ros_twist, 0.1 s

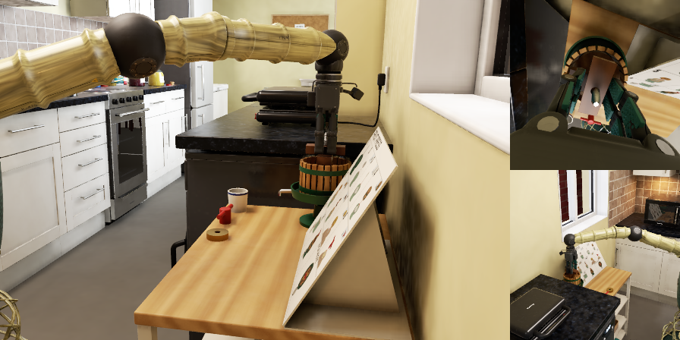R 942 173 204, 0 0 -100, -20 -98 0, 43. Camera 759 -982 400, 1 98 -22, 100 0 1

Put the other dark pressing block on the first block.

twist: {linear: {x: 0.000, y: 0.000, z: 0.000}, angular: {x: 0.00, y: 0.00, z: 0.00}}
gripper: {position: 0.050}
